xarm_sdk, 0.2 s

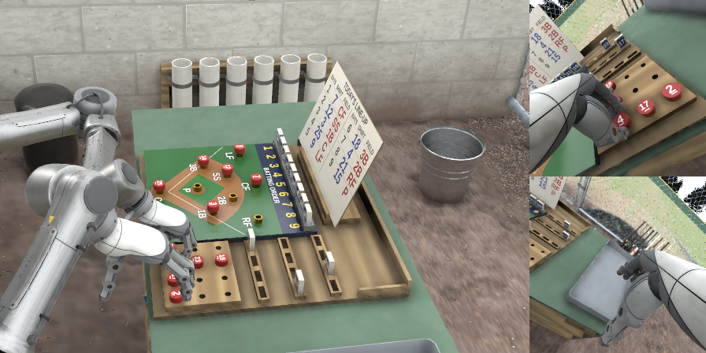R 494 -302 1190, 0 0 -100, 100 0 0, 104, tips 9 -10 133, 25 112 135, 7 113 135, -11 113 131. L 564 93 900, 0 0 -100, -100 0 0, 23, tips 15 -31 134, 26 -70 136, 7 -69 135, -11 -44 70. Base. Camera 474 -1216 2039, 18 80 -57, 98 -18 5
right.set_servo_cartesian([493.7, -302.0, 1189.8, -179.9, 0.0, 90.0])
right.set_gripper_position(850)
right.move_thumb(8.8, -10.0, 133.1)
right.move_index(24.9, 112.3, 134.9)
right.move_middle(6.5, 112.7, 135.3)
right.move_ring(-11.4, 113.1, 131.3)
left.set_servo_cartesian([564.2, 92.6, 900.2, 179.9, 0.0, -90.0])
left.set_gripper_position(186)
left.move_thumb(15.3, -30.6, 134.1)
left.move_index(26.0, -70.1, 135.7)
left.move_middle(6.6, -68.8, 135.3)
left.move_ring(-10.6, -43.6, 69.9)
base.move(0.0, 0.0, 0.0)

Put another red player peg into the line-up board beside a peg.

right.set_servo_cartesian([493.6, -302.1, 1189.9, -179.9, 0.0, 90.0])
right.move_thumb(8.8, -9.9, 133.1)
left.set_servo_cartesian([567.8, 96.2, 928.4, 179.9, 0.0, -90.0])
left.set_gripper_position(63)
left.move_thumb(16.0, -45.1, 130.4)
left.move_index(24.0, -60.0, 132.7)
left.move_middle(6.6, -60.8, 132.3)
left.move_ring(-10.6, -43.6, 66.9)
base.move(0.1, 0.0, 0.0)
